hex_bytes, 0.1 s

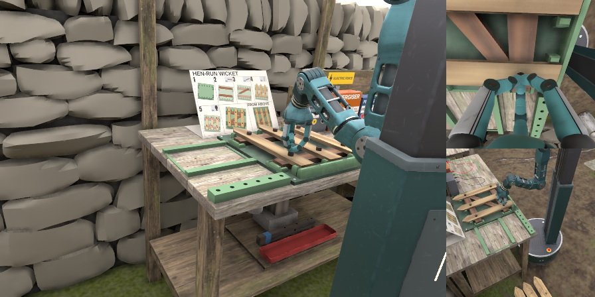R 252 325 921, 0 100 2, 4 2 -100, 0, tips 0 -6 152, 5 3 151, -5 3 151. Base. Camera 388, 2 35 94, 100 -6 0

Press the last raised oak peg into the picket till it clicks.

80080078D8008008009FD8007F680C8057FF8127F680580F800800800
